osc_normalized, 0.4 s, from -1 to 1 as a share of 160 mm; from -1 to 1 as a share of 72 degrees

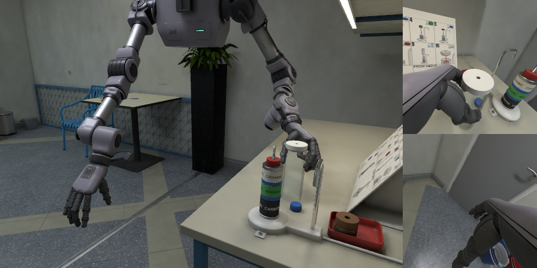R 618 -82 786, 0 0 -100, 100 0 0, 96, tips 15 -12 123, 26 105 124, 5 106 125, -16 106 122, -40 102 103. L 396 465 932, 66 -24 -71, -34 -94 0, 53, tips 15 -13 124, 24 -81 125, 5 -81 125, -11 -40 62, -27 -38 56. Base. Camera 1162 443 1226, -91 -32 -28, -33 94 0

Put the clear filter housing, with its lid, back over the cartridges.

[0.000, 0.000, 0.000, 0.000, 0.000, 0.000, -1.00, 0.000, 0.000, 0.000, 0.000, 0.000, 0.000, 0.000, 0.000, 0.000, 0.000, 0.000, 0.000, 0.000, 0.000, 0.000, 0.003, 0.000, 0.037, 0.000, 0.000, 0.000, 0.21, 0.000, 0.000, 0.000, 0.000, 0.000, 0.000, 0.000, 0.000, 0.000, -0.001, -0.006, -0.023, 0.000, -0.003, -0.017, 0.000, 0.000, 0.000]
